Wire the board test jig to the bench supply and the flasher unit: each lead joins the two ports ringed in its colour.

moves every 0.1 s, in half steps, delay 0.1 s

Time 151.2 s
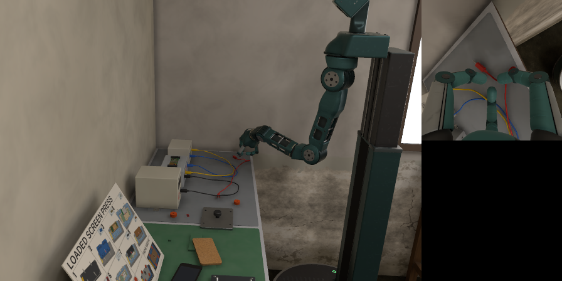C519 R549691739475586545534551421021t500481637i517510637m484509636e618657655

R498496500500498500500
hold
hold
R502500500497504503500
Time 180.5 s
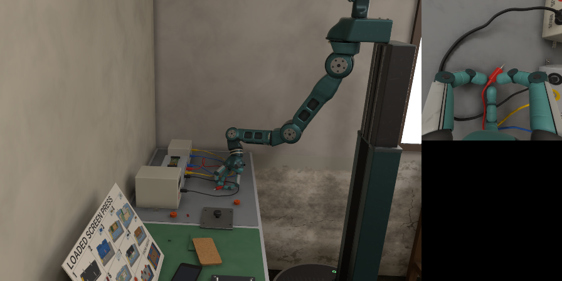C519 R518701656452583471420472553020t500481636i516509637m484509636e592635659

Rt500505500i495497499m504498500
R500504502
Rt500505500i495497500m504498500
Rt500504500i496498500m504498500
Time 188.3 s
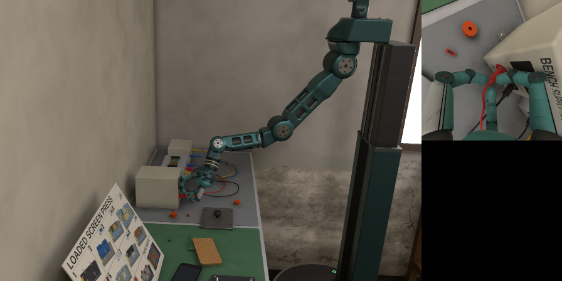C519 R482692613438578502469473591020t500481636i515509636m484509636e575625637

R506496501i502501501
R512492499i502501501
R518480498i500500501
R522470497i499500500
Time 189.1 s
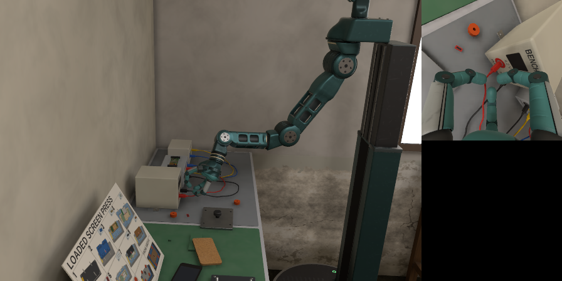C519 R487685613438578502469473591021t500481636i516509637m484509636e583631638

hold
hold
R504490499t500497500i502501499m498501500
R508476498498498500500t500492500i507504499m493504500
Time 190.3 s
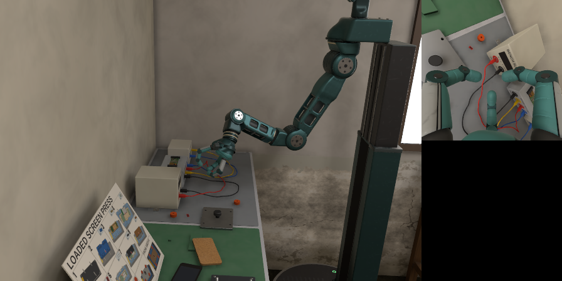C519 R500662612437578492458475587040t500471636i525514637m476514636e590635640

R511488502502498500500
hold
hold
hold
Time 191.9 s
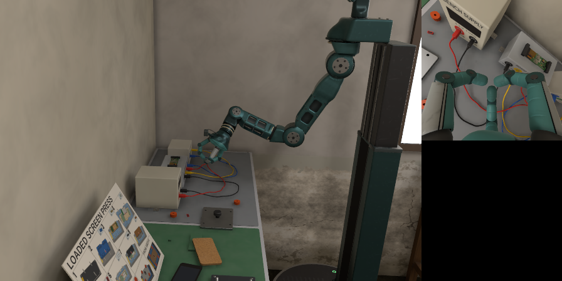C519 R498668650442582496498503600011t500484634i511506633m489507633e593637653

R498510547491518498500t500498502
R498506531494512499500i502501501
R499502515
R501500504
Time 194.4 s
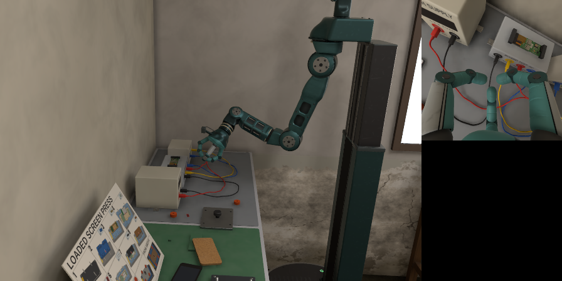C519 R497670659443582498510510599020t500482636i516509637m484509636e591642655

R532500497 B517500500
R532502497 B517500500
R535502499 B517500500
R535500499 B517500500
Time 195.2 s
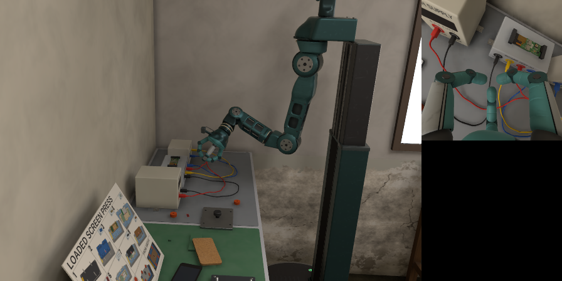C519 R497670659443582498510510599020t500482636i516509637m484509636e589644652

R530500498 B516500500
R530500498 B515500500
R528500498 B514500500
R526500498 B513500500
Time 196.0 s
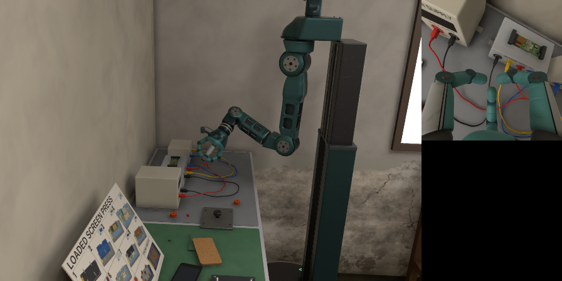C519 R496670659443582498510510599020t500482636i516509637m484509636e586645648

R518500498 B508500500
R516498499 B507500500
R512500499 B506500500
R508500498 B505500500
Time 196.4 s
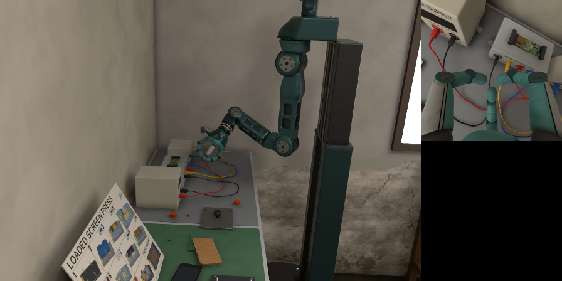C519 R497670659443582498510510599020t500482636i516509637m484509636e585645647

R506500499 B504500500
hold
hold
hold
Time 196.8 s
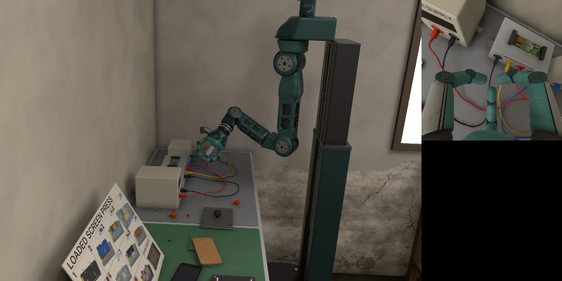C519 R496670659444582498510510599020t500482636i516509637m484509636e585645646

R498500511498504500500
R491502522494510499500
R485506542490518500500
R480508560487526499500
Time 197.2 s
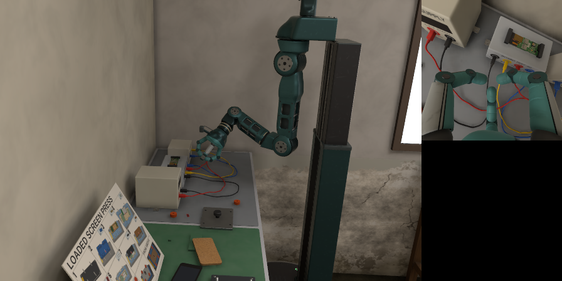C519 R495670662443582498515513598020t500482636i516509637m484509636e584645646

R480508570484530499500
R480506578484532501500
R485506581484532501500
R487506583482532502500
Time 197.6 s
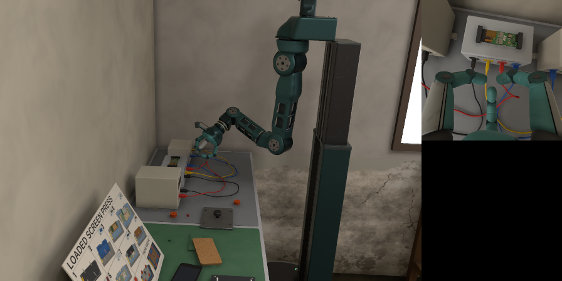C519 R491672678443582501536524590020t500482636i516509637m484509636e579645650

R489506582482532502500
R493506583484532503500
R496506585484532503500
R498504586482532504500
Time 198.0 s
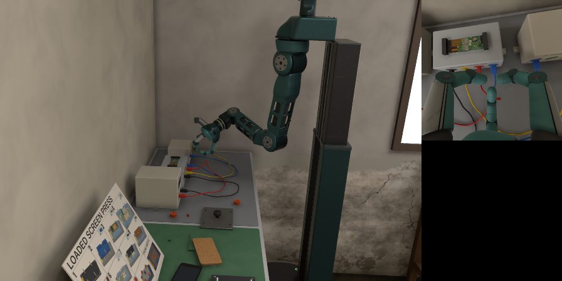C519 R489673696442581503555536575020t500482636i516509637m484509636e574644657

R500504588483530506500
R502506587483530506500
R502510585483532506500
R503512581483532506500
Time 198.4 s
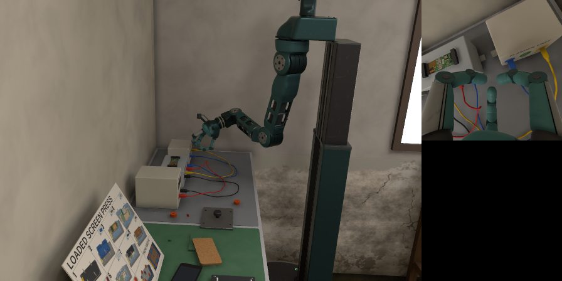C519 R489674715440580505568548555020t500482636i516509637m484509636e571643665

R505514579482530504500
R506518576480530504500
R507522572480530504500
R508526568480530504500
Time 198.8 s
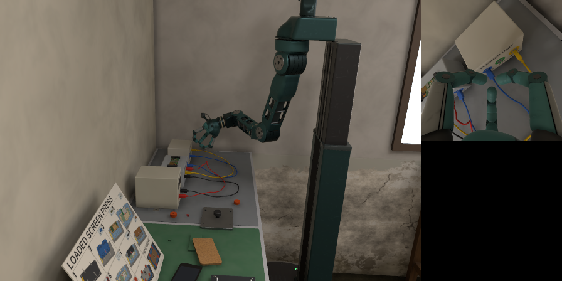C519 R490678732438579507576557531020t500482636i516509637m484509636e569640673

R509526561482530504500
R509526553484526501500
R510520537488518501500
R507514521492512500500
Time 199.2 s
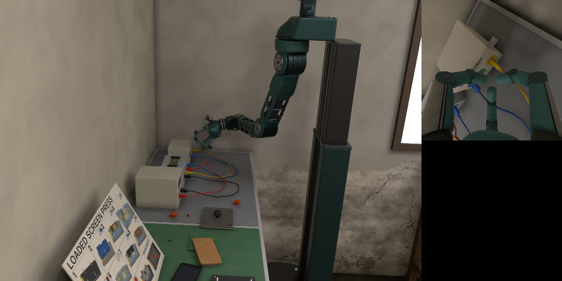C519 R492683744438578509579561507020t500482636i516509637m484509636e567637680

R502508510496508501500
R501502504
hold
R500500500
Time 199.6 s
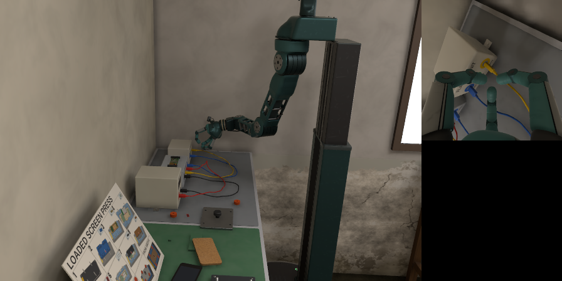C519 R493685747438578509579562502020t500482636i516509637m484509636e567637682

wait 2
R494508501
R489518504502498498500
R483528506
R481530506
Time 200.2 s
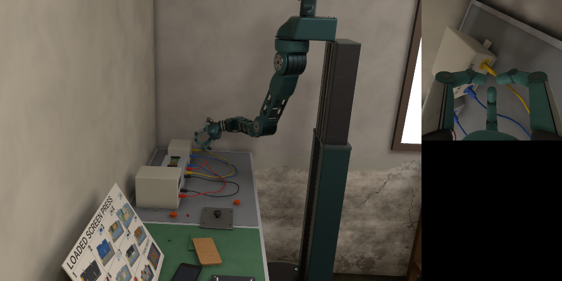C519 R491687747439579509579561503020t500482636i516509637m484509636e566636683

R484526503
R489514504t500503500i497499500m502499500
R494506501t500505500i496497500m504498500
R496500501t500505500
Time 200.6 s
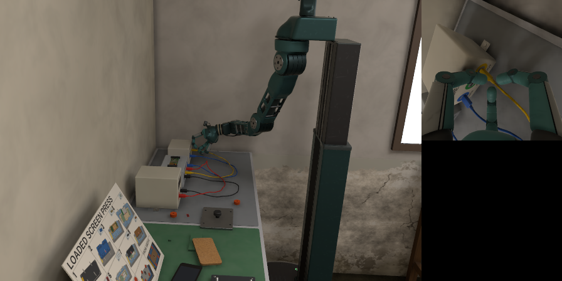C519 R488692748439579509579561503019t500483636i515509637m485509636e563633687

Rt500504500i495497500m504498500
Rt500504500i495497500m504498500
Rt500504500i495497500m504498500
Rt500505500i495497500m501500500
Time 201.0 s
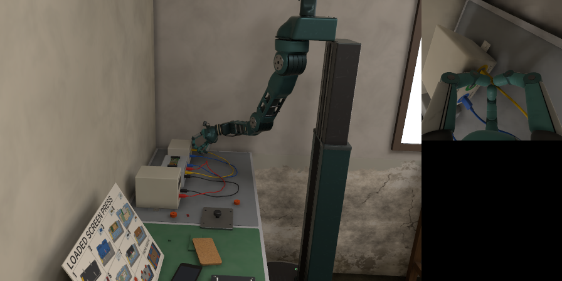C519 R488692748439579509579561503007t500489636i510506637m489506637e563633688

Rt500500499i498499498m502499498
R500502498t500502497i495497494m506497495
Rt500504496i492495492m509495493
Rt500506497i490494492m510494493
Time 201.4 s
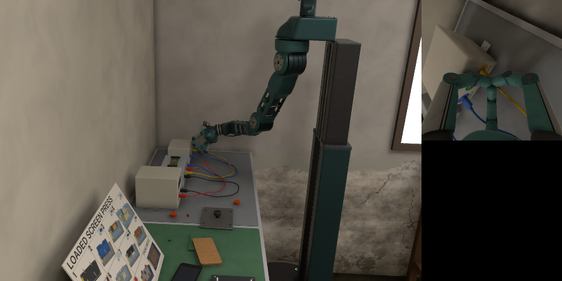C519 R488692748439579510579561503004t500491635i508505637m489506637e563633688

hold
hold
R496500501t500505497i487493490m512493491
R490500500t500511491i480489481m520489482
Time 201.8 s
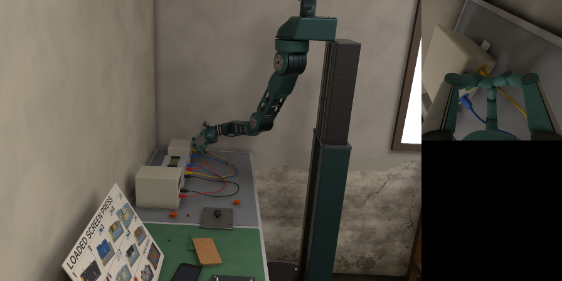C519 R488692748439579509579561503002t500493634i508505637m490506637e563633688

R486500501t500516486i475485472m525486473
R484500499
R480500500t500515488i474485472m525485473
R478500501
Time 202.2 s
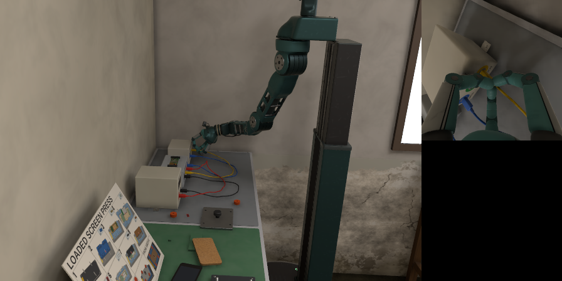C519 R487693748439579509579561503000t500495632i509505637m491505637e562632688

hold
R480498502502498500500
R480500500
hold
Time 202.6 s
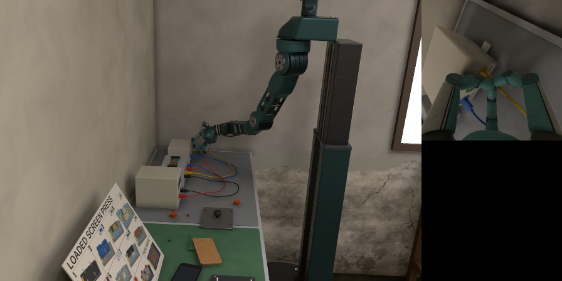C519 R487693748440579510580560503000t500496632i509505637m490506637e562632689

R482500500
R490498500
R498498500
R500498500
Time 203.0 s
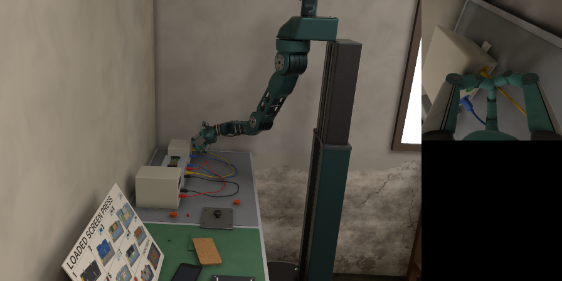C519 R487692748440579510580560504000t500496632i509505637m491505637e562632688

R502498498t500513489
Rt500507494i480488480m519489481
Rt500496500i494497492m505497492
R500500502t500487504i506503499m495503499
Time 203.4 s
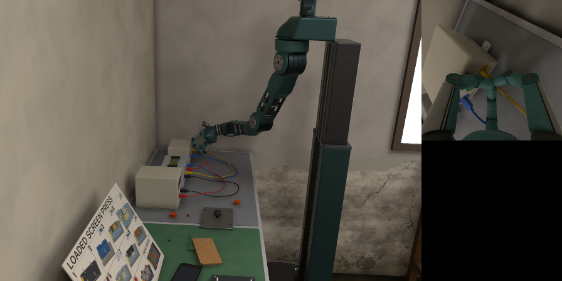C519 R487692748440579510580560504000t500495633i509505637m491505637e562633687

Rt500487504i508504499m493504500
Rt500489504i508505501m492505501
Rt500493503i504502501m496502501
R496498499t500494502
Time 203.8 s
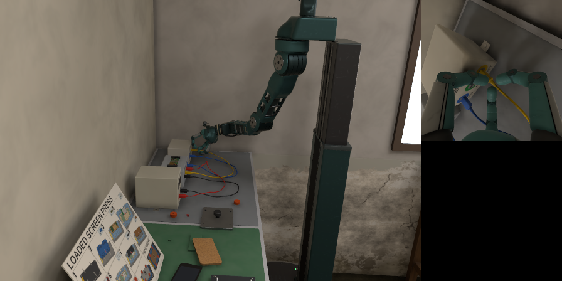C519 R488692748439579510579561504019t500484635i516509636m484509636e563633688

hold
R496500499t500495502
R498498498
R502496498t500495503
R508490498t500495502
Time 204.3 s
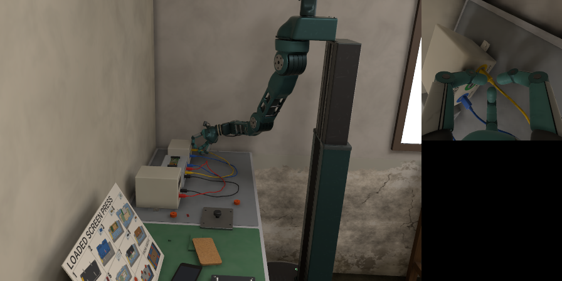C519 R488692748439579510579561504021t500482636i516509637m484509637e563633688

R516480497t500496502
R522470497t500499501
R522470497t500503499
R516474497
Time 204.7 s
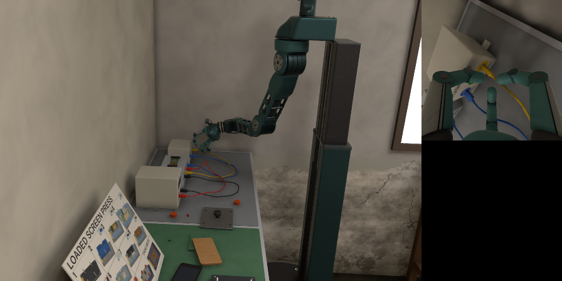C519 R491687748439579510580560504023t500478638i516509637m484509637e565635684

R507486496t500503499
hold
hold
hold
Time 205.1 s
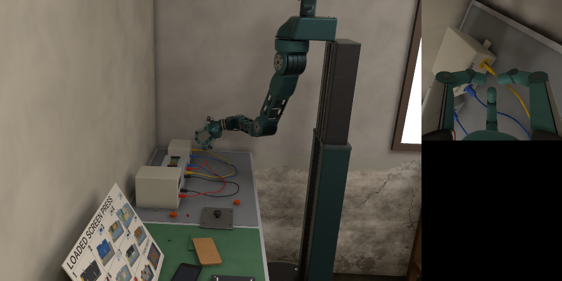C519 R493685747440579510580560504021t500481637i516509637m484509637e567636682

hold
R506488499498498502500t500494500i505503500m495503500
R512474497499496504500t500490500i508505500m492505500
R521456493500490508500
R530442489498486511500
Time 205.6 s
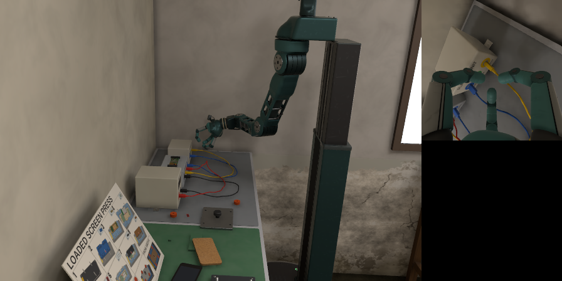C519 R494682747438578508579562505031t500476637i520512637m480512636e568637682

R540434485498484511500
R545432480500482510500
R546440478501482506500
R546448476501482504500
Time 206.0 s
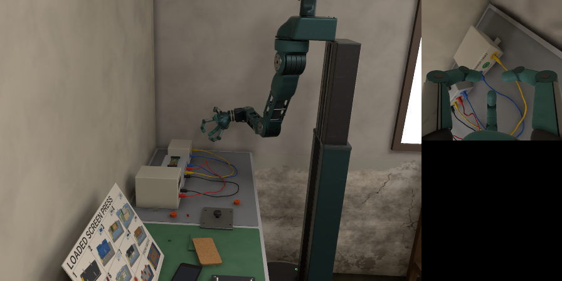C519 R502669744432573501573567513040t500472637i524514637m476514637e572638682

R537464480500486502500
R524478487500492500500
R511490494500496500500
hold
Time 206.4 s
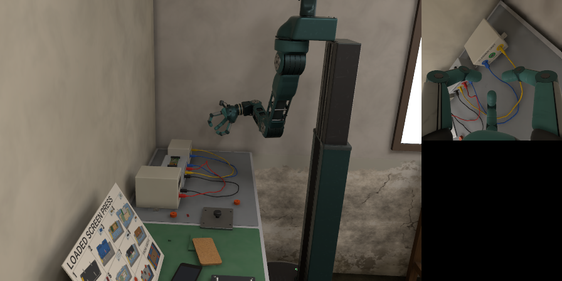C519 R510660739431572495570568521040t500472637i524514637m476514637e575638681

hold
hold
hold
hold
